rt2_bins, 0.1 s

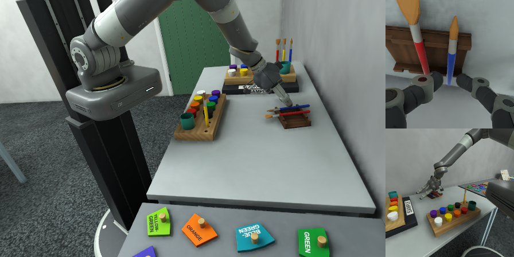R 488 487 62, 46 34 -82, -66 75 -5, 18, tips 0 -22 175, 30 124 157, 0 20 178, -30 125 157. Base. Camera 827 -374 530, -61 59 -53, 75 65 -14

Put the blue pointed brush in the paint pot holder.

0 127 128 123 128 128 128 225 128 128 128 128 128 128 128 128 128 128 128 128 128 128 128
